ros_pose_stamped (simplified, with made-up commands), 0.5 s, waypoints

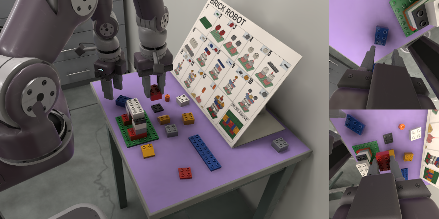R 409 -26 106, 1 0 -100, 97 -24 1, 30. L 336 95 57, 0 0 -100, -85 -53 0, 45. Base. Camera 40 -610 649, 43 61 -67, 83 -56 2
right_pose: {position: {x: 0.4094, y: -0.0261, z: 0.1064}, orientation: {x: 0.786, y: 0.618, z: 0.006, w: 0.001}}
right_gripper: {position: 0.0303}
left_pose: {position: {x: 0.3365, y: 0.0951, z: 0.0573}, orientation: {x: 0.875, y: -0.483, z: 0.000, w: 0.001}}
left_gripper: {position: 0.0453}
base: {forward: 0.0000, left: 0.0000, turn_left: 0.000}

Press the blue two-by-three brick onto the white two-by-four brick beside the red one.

right_pose: {position: {x: 0.3349, y: -0.0644, z: 0.1256}, orientation: {x: 0.782, y: 0.623, z: -0.001, w: 0.000}}
right_gripper: {position: 0.0000}
left_pose: {position: {x: 0.3621, y: 0.0772, z: 0.0541}, orientation: {x: 0.873, y: -0.487, z: 0.000, w: 0.001}}
base: {forward: -0.0001, left: 0.0000, turn_left: 0.000}
